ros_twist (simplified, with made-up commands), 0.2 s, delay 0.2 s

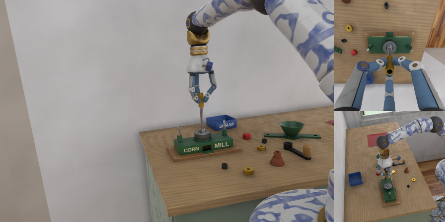R 622 90 195, 0 0 -100, 49 87 0, 12, tips 0 -13 146, 13 7 146, -12 7 146. Base. Camera -213 364 369, 96 -17 -23, -19 -98 -8

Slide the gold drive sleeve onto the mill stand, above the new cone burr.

twist: {linear: {x: -0.004, y: -0.001, z: -0.031}, angular: {x: 0.00, y: 0.00, z: 0.00}}
gripper: {position: 0.001}
thumb: {thumb_x: 0.000, thumb_y: 0.000, thumb_z: 0.000}
index: {index_x: 0.000, index_y: 0.000, index_z: 0.000}
middle: {middle_x: 0.000, middle_y: 0.000, middle_z: 0.000}
cmd_vel: {linear: {x: 0.000, y: 0.000}, angular: {z: 0.00}}
